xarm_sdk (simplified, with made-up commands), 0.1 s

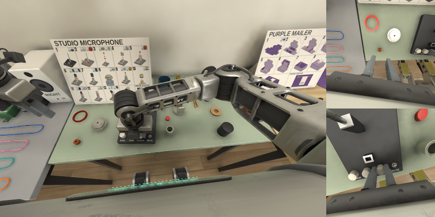R 291 68 41, 0 0 -100, -12 -99 0, 21. L 331 340 192, 0 0 -100, -26 -97 0, 28. Base. Head -6 55. Camera 112 -7 475, 57 -6 -82, -10 -99 0
right.set_servo_cartesian([290.8, 68.2, 41.5, -179.9, -0.2, -6.8])
right.set_gripper_position(159)
left.set_servo_cartesian([331.0, 340.1, 191.7, 179.9, -0.1, -15.1])
left.set_gripper_position(217)
base.move(0.0, 0.0, 0.0)
head.move(-6.0, 55.0)

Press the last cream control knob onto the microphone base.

right.set_servo_cartesian([290.8, 68.3, 44.5, -179.9, -0.1, -6.7])
right.set_gripper_position(275)
left.set_servo_cartesian([330.8, 339.9, 191.5, 179.9, -0.1, -15.2])
